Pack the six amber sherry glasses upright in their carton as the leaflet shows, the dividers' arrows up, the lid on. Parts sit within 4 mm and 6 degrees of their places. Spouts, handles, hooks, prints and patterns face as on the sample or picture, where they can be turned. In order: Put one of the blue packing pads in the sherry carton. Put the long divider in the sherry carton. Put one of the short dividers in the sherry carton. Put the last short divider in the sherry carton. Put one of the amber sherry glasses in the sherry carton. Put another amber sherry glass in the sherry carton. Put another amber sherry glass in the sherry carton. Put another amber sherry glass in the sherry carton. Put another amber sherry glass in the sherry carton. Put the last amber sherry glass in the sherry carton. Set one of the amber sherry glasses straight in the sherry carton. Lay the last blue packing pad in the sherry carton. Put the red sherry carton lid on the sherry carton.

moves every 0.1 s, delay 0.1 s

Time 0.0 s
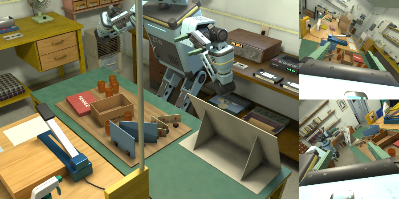C531 R466648687544514411415537463110e412695782 L537642602413511452451477584110e602712631

hold
B500501501
B502504503
B503508507
B505512511
B506516514
B507520517
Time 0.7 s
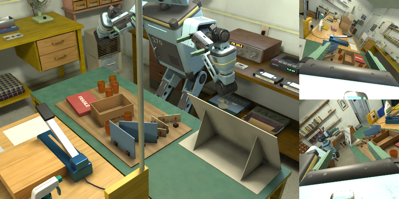C531 R469648682547514413416537461110e413695772 L542642598414511450449477583110e608712628

B509524520
B510527522
B511529524
B511532527
B512534529
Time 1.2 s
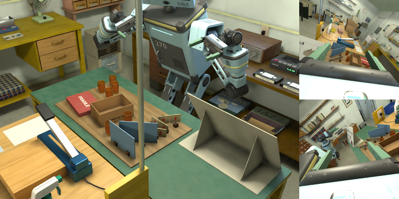C531 R480648662554514417419537454110e416695746 L560642584419511443442477578110e623712619

B513535530
B513537531
B513538532
B513538533
B514538532
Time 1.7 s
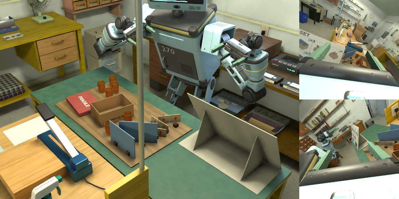C531 R498648636563514424425537445110e425695712 L587642568426511434433477571110e646712611

B514538532
B513537531
B512535530
B512534529
B511532527
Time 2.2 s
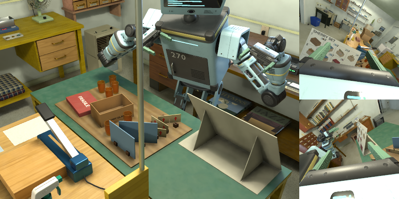C531 R520648612572514432432537436110e438695679 L615642555435511425425477562110e669712604

B511529525
B510526522
B508523519
B507519517
B506516514
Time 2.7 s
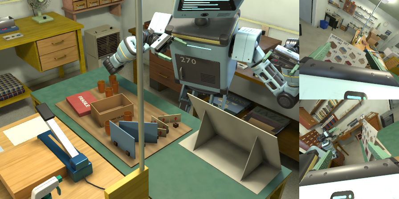C531 R537648596578514438438537430110e449695657 L637642548441511420420477555110e685712602

B505512510
B503508507
B501504504
hold
hold
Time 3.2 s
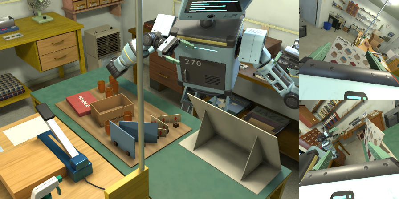C531 R543648591579514441440537429110e452695651 L645642546444511418418477553110e690712602

hold
hold
hold
hold
R499501499500500501460
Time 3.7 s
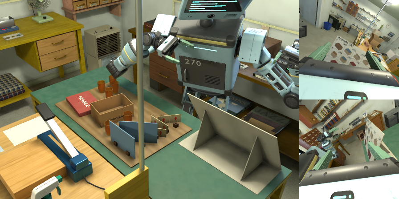C531 R543648591579514441440537429110e452695651 L644642546444511418418477553110e690712602

R493506494500498503460
R486512487500495506460
R479519481500492510460
R474524476501490513460
R472525474501490514463
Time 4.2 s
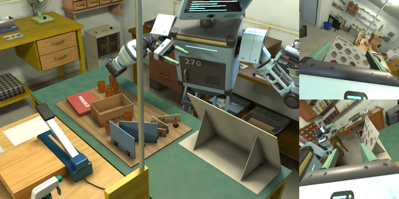C531 R537653586582521446442531424063e451695653 L644642546444511418418477553110e690712602

R472525475500490515500
R472525475500489515500
R471526474500489515500
R471526474500490514500
R471525475500490514500
